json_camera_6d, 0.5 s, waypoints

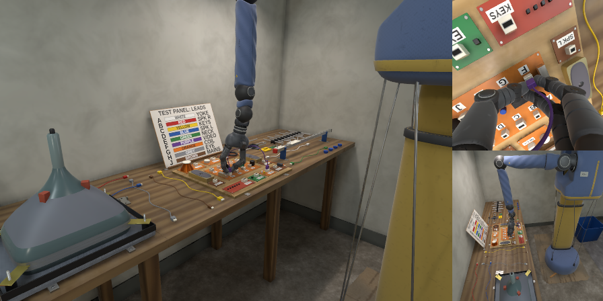R 20 85 1327, -23 94 25, -94 -14 -32, 0, tips 0 -8 174, 15 20 178, -15 1 174. Base. Camera 1232, 0 -96 -29
{"arm": {"position": [0.020, 0.085, 1.327], "rotation": [0.263, 0.309, -0.914, -0.938, -0.141, -0.317], "gripper": 0.000, "thumb": [0.000, -0.008, 0.174], "index": [0.015, 0.020, 0.178], "middle": [-0.015, 0.001, 0.174]}, "base": [0.000, 0.000, 0.000]}

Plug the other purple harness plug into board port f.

{"arm": {"position": [0.020, 0.057, 1.318], "rotation": [0.269, 0.319, -0.909, -0.940, -0.121, -0.321], "gripper": 0.000, "thumb": [0.000, 0.012, 0.162], "index": [0.015, -0.005, 0.168], "middle": [-0.015, -0.010, 0.169]}, "base": [0.000, 0.000, 0.000]}
